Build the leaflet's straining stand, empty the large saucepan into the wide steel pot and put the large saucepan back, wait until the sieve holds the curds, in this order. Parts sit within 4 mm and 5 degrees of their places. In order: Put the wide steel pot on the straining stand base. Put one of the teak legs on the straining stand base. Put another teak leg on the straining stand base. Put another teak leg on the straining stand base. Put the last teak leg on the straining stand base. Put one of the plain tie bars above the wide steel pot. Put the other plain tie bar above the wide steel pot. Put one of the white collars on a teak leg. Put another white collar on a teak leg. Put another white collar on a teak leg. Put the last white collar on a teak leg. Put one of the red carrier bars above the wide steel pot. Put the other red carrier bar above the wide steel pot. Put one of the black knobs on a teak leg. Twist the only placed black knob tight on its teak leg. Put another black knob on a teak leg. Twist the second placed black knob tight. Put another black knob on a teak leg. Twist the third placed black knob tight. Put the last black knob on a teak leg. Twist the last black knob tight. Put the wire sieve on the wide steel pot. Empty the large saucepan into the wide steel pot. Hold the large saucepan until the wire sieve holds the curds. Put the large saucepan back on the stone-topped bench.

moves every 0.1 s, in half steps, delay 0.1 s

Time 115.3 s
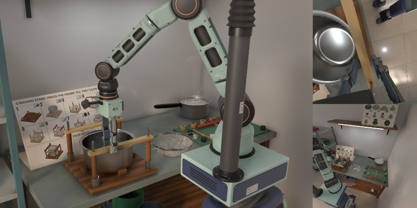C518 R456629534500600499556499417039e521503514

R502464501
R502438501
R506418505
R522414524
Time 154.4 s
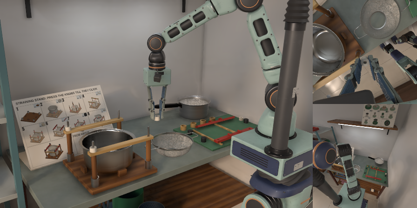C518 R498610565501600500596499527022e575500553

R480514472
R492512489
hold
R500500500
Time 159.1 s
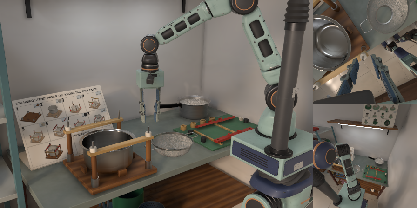C518 R493608562500600500596500528038e573501552

R569498577
R571518577502498496500
R571526577502496496500
R569528577
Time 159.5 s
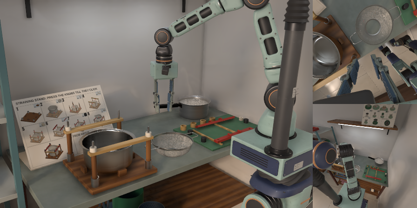C518 R508606577501600501596499529038e583497554

R568528578501498498500
R570528579501498498500
R571528577502496496500
R569528577
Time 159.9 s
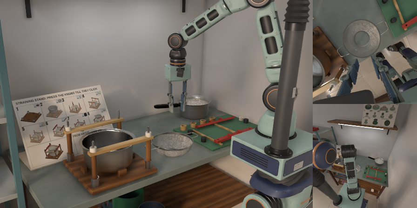C518 R523612594502600501595498531038e588496556

R569528577504498497500
R571528577
R570528579501498498500
R571528577502496496500
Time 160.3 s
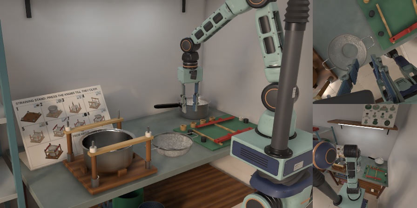C518 R539618610503600502594496533038e589497561

R570528579
R569528577504498497500
R568528578503498499500
R571528577501496498500
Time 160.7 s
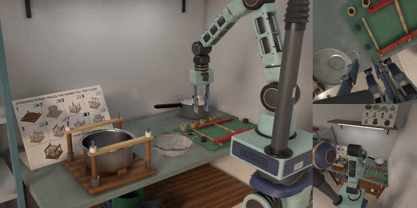C518 R554624627505600502594495535038e589499568

R571526577502496496500
R571528577
R570528579504498497500
R570528579
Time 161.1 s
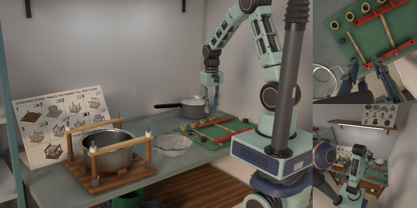C518 R569630643506600503593494537038e589503579

R569526577503498499500
R569526577504496497500
R571528577
R569528577503498499500
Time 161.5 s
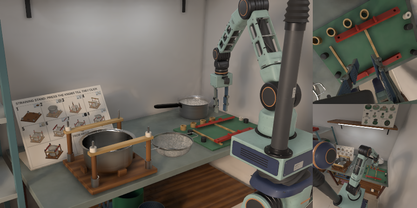C518 R585636660507600504592492539038e592509592

R569528577503498499500
R571528577502496496500
R571528577502496496500
R568526578
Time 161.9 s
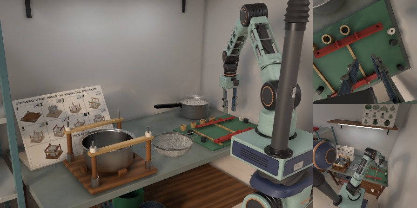C518 R601642677508600504591491541038e597518605

R567526576504498497500
R564524569
R555522561503498499500
R542516545503498499500
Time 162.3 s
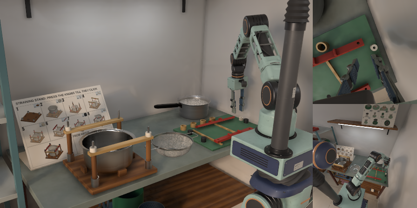C518 R615648693509599505590489542038e603530616

R527512531503498499500
R511504514
R503500504
hold
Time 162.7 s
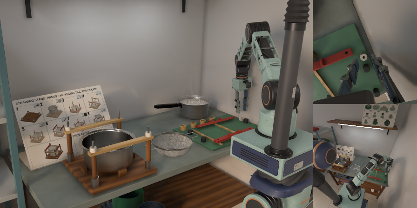C518 R622651700509599506590489543038e607536620

R500500500
R500504500
R501514498501500498500
R502526496
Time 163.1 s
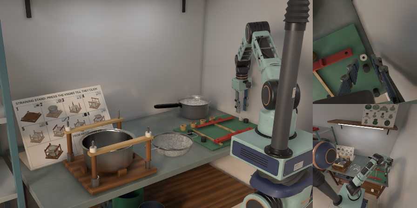C518 R622651700510599506590489543038e607536620

R501536498
R501540498
R500536500
R500526500
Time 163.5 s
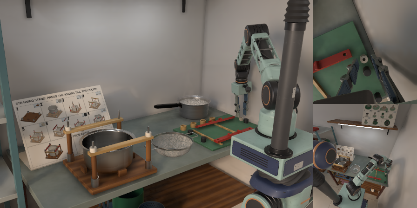C518 R622658699510599507589488543038e607539622

R500512500
hold
hold
R500500500500500500461
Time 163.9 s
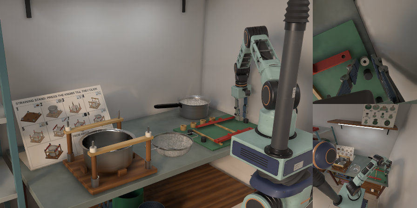C518 R622661699510599507589488543038e607541623

hold
hold
hold
hold
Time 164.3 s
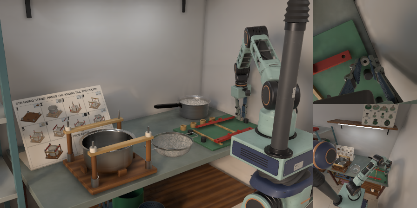C518 R622661699510599507589488543024e607541623

hold
hold
hold
R500488500
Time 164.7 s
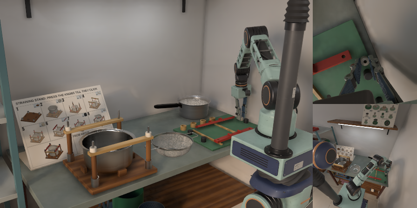C518 R622661699510599507589488543023e607541623

R500472500
R500456500
R500450500
R498456499
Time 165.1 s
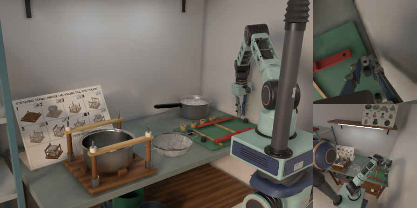C518 R622656699510599507589488543023e607538621

R500468500
R500484500
hold
hold
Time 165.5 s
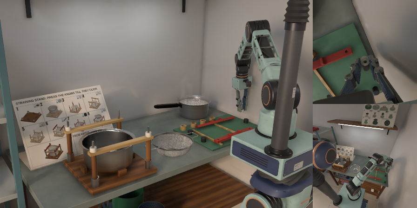C518 R622649699510599507589488543023e607534619

hold
B500504500
B499511500
B499518500
B499524501
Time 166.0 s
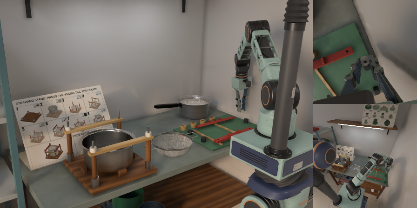C518 R621649698510599506590488543023e605534618

B499529501
B498532501
B498533500
B499533500
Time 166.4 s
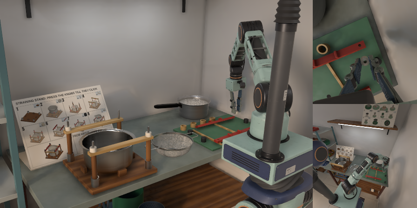C518 R611649691510599507589488543023e596534611

B499531500
B499526501
B499520501
B499514500
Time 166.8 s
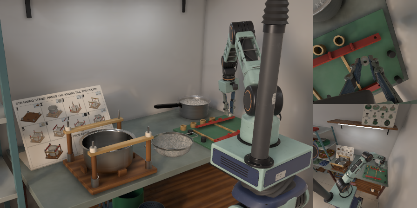C518 R600649683510599507589488543023e585534603

B499507500
hold
hold
hold
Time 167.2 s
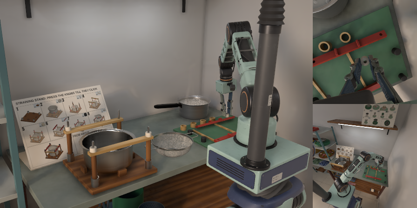C518 R597649680510599507589488543023e582534600

hold
R487496491
R470490483
R451484473499500502500
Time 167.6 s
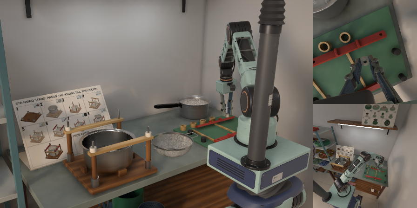C518 R596649680510599507589488543023e581534600

R435480464
R421476457
R413472450497500501500
R409472449
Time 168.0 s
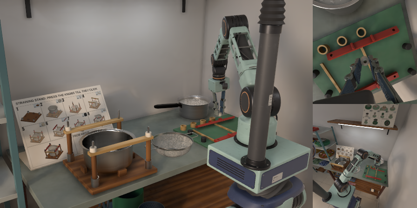C518 R583645673509599507589489543023e575527594

R410472451498500504500
R410472451498500504500
R411472449
R411472449496500503500
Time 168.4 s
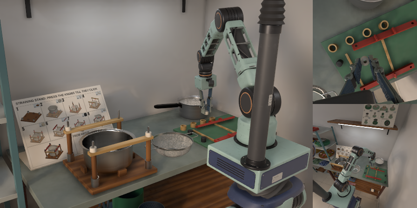C518 R563638662508599506590490543023e567519585

R411472449
R411472449498500504500
R410472451
R410472451496500503500
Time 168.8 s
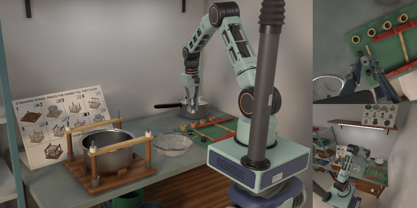C518 R543632651506600505590492544023e560514577

R409472450
R410474451
R413474450499500502500
R411472449498500504500
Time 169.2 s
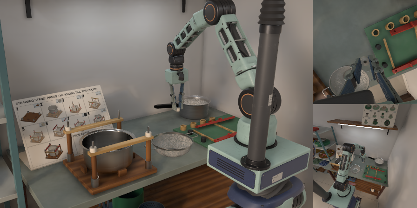C518 R524626641505600504590493544023e554512570

R410472451
R410472451498500504500
R411474449
R411472449
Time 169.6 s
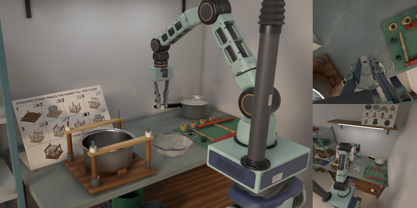C518 R504620631504600503590495544023e549511565

R411472449499500502500
R410472451498500504500
R410472451
R409474449498500504500
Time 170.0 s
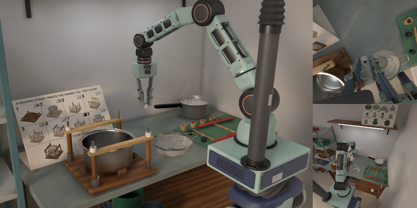C518 R485614620502600503590497543023e543512561

R409478449
R418484453498500504500
R430494461
R451504473
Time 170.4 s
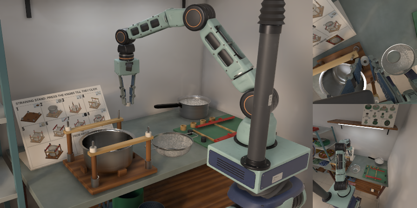C518 R466609610501600502590498543023e534516558

R470512485
R487512494
R498504499499500502500
hold
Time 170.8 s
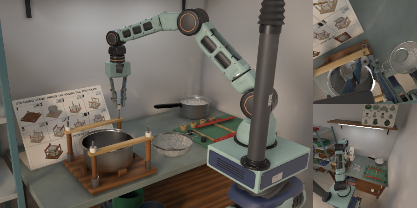C518 R458611606500600502590499543023e530520558

hold
R500500500
hold
R499502502
R497504505501500498500
R496506507
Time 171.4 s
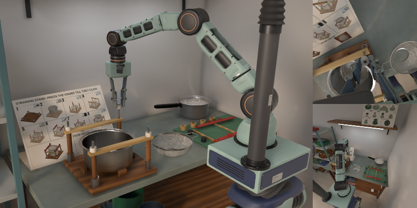C518 R458611606499600501590500543023e530520558

R495508506504500497500
R496508504
R497508501
R501510503
